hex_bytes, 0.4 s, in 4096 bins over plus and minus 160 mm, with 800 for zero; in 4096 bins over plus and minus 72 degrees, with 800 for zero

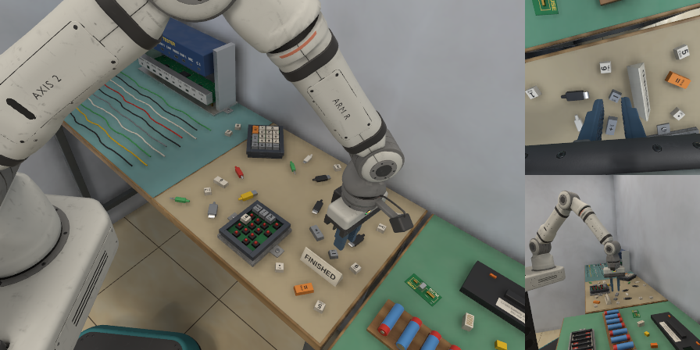R 187 589 436, -1 100 1, -78 0 -63, 22. Base. Camera 1479, 3 69 72, 100 -4 0

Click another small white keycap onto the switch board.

9A279D91A7FE8097FECCC800800800
